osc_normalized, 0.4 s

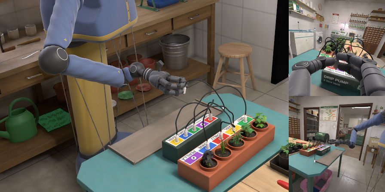R 723 -350 999, 99 -7 -13, -6 -99 10, 3, tips 0 -15 160, 15 8 162, -15 13 161. Base. Camera 1502 -1841 1878, -49 73 -47, 85 52 -7

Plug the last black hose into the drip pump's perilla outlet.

[0.018, -0.038, -0.136, 0.052, -0.058, -0.105, 1.00, 0.000, 0.000, 0.000, 0.000, 0.000, 0.000, 0.000, 0.000, 0.000, 0.000, 0.000, 0.001]
